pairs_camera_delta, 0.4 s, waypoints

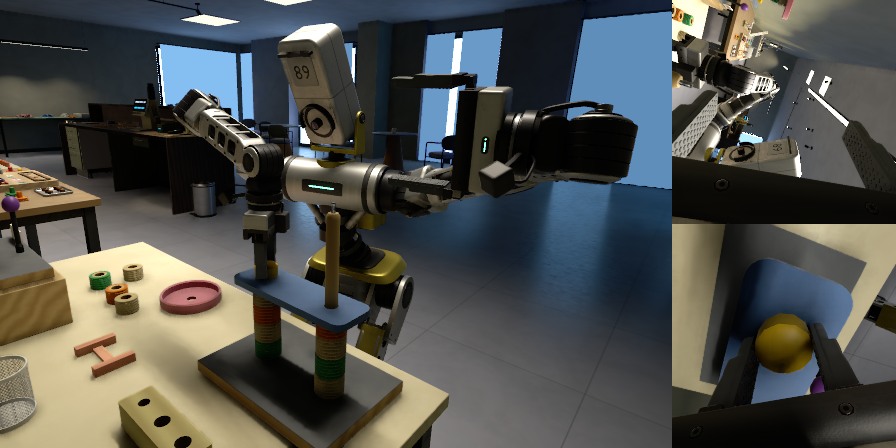R -138 85 811, -2 96 28, 15 -27 95, 45. L 81 -112 511, -86 -18 48, -3 -92 -40, 110. Base. Camera 533, 2 -96 -28

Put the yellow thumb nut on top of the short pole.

R: position x=+0 y=+1 z=-1 rotation rx=+1.0 ry=-47.8 rz=-13.5 grip=+11 | L: position x=+0 y=+0 z=+0 | base forward=+0 left=+0 turn_left=+0.0
